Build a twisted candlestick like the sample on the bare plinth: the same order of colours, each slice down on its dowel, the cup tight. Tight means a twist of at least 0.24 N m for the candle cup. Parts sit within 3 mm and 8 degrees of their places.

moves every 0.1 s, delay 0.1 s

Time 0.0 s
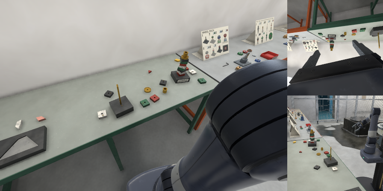C544 R598603324488558581410527467110e533526268

hold
B501498500
B505492500
B510484500
B515475500
B519468500
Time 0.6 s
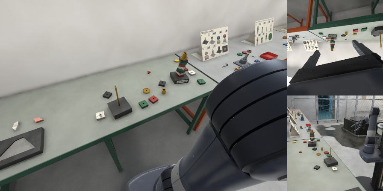C544 R598603324488558581410528467110e534526268

B523461500
B526456500
B530450500
B532446500
B534443499
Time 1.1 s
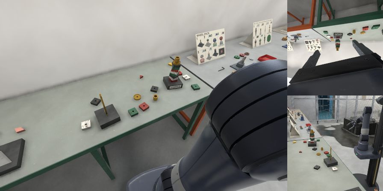C544 R598603324488558581410528467110e534526268

B534442499
B535441500
B535440500
B535441500
B533445500
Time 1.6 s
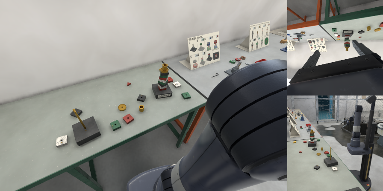C544 R598603324488558581410527467110e533526268

B531449500
B527454500
B524460500
B520466500
B515474500
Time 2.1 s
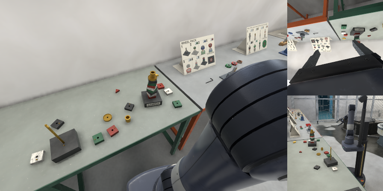C544 R598603324488558581410527466110e531526266

B510482500
B506490500
hold
hold
hold
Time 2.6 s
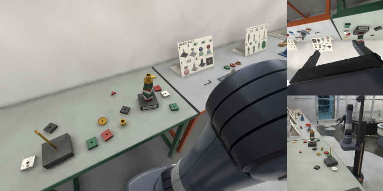C544 R598603324488558581410527466110e533526268

hold
hold
R498501504500497498465
R495503509501492495500
R489507516501486491500
R484509522500480487500
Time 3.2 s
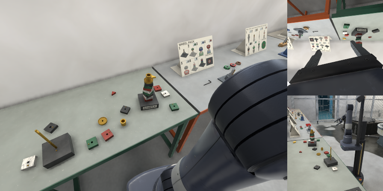C544 R596604327484558580414532460094e534526268

R480511525500477485500
R478512526502474485500
R475513525503473485500
R473513523503474485500
R471512521504474485500
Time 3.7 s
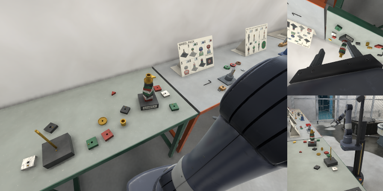C544 R584611340467563570453553430075e540526271

R471512519504473485500
R470513518505473486500
R470512516506473487500
R468513514507473487500
R468512513507473488500
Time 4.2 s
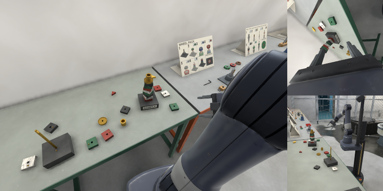C544 R566618351452569554513567427075e543527277

R467512511507473489500
R467513510508473489500
R466513508509472489500
R466513507509472490500
R466513506509473491500
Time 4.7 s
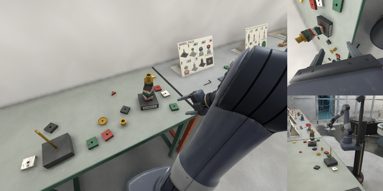C544 R548626356443573537559568456075e543528284

R466513505509473491500
R466512503509473492500
R466512502509472493500
R466513501510472493500
R466513500510472494500
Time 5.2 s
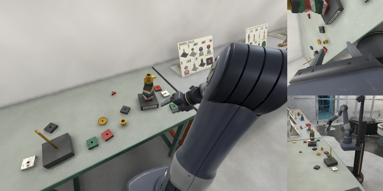C544 R529633358440577519579560506075e540529291

R465513499510472495500
R465513499511472495500
R465513497511472496500
R466512497510472496500
R466513496510472497500
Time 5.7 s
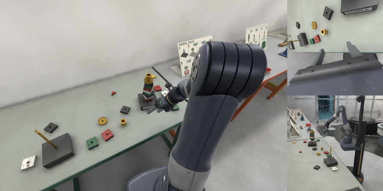C544 R510640357441581503568547557075e535531299

R465513495511472498500
R464513494511471498500
R465512494510472498500
R465513494510472499500
R465513493510472500500
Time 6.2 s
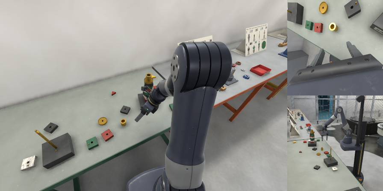C544 R491648355447584489528530591075e527534306

R464513492509471500500
R464513492509471500500
R463513491509472501500
R463513490509472502500
R463512490509472502500
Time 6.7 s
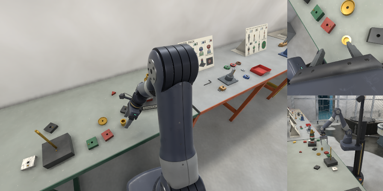C544 R470655350456587477475513596075e514539313

R464512490508473502500
R467511490507476502500
R472509491506480502500
R480506494504486502500
R487504495502491502500
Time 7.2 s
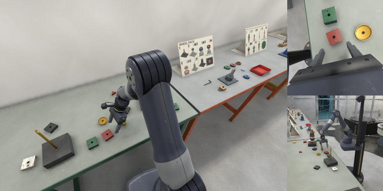C544 R455661346464589471440502580075e504544315

R494501497501495501500
hold
R501499500
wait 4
R502499500
hold
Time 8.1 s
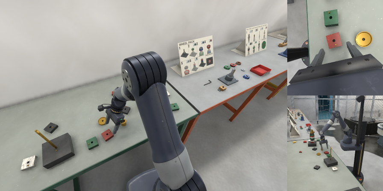C544 R452661345465589470435500576075e501545315

hold
R501499499
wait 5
R499506497
R497513495500501500500
R495519493
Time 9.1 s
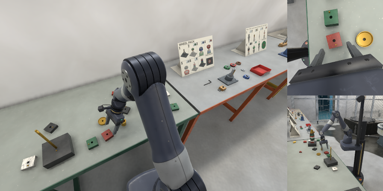C544 R452664344465589470436500577075e500546316

R494520492
R494517493
R496512495500500500460
R498507497500500500460
R500503499501500500460
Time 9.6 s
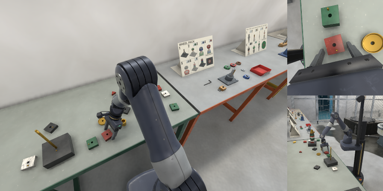C544 R449672341465589470436501577075e496550319

hold
hold
R500499499500500501460
R500499499500500501460
R501499499500500500460
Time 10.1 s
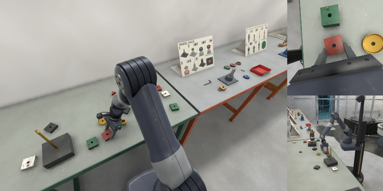C544 R449673341464589471436499577054e496550319

R501499500500500500490
R501499500500500500490
R501499500500500500490
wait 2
R501492499
R499484498500501500500
R492473495500507500500
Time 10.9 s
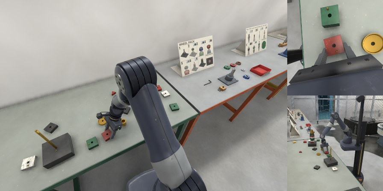C544 R449671341465589471436500577054e497549317

R483464493500514500500
R475459490501519499500
R471459487501523498500
R469460486501525497500
R470462486501525496500
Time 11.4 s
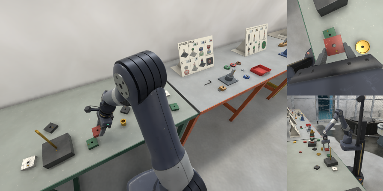C544 R437651336460590484464500593054e500537299

R469462486501525497500
R469463487500525498500
R469464486499526498500
R468465486499527499500
R468466486500527501500
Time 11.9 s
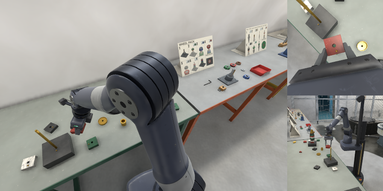C544 R419632329463593504511500599054e501533286

R468466485500527502500
R468467485501527503500
R468468486502528504500
R468470486502528505500
R468473486502527505500
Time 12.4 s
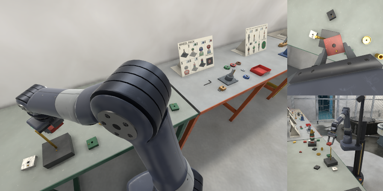C544 R401614321467591524558500581054e495534279

R471480487502525503500
R475487488502522502500
R484497492501515501500
R492504496500508501500
R498505499
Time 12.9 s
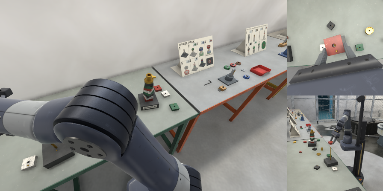C544 R389607316476589538584500555054e485539277

hold
hold
hold
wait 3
R501503501501500502500
R501508502501500503500
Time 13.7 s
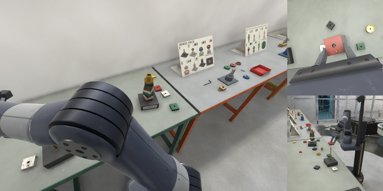C544 R388610315475589538585501553054e484539276

R501513502
R501516501500500501500
R502515500
R502513500
R502511500
